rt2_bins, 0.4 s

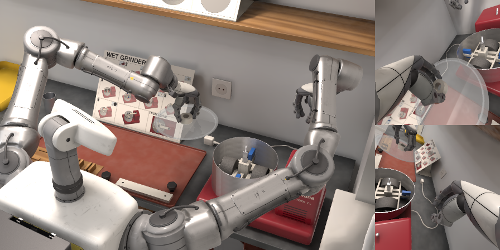R 776 -355 319, 0 0 -100, 53 85 0, 20, tips 16 33 134, 26 69 135, 7 69 135, -11 43 72. L 659 13 272, -1 0 -100, -89 45 1, 37, tips 14 -21 134, 26 -73 135, 6 -75 135, -11 -47 60. Base. Camera -511 -596 1197, 72 37 -59, 46 -89 1

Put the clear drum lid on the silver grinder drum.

0 128 128 128 128 128 128 207 128 128 128 128 128 128 128 128 128 128 128 128 122 38 136 128 128 128 200 128 128 128 128 128 128 128 129 128 128 128 128 128 128 128
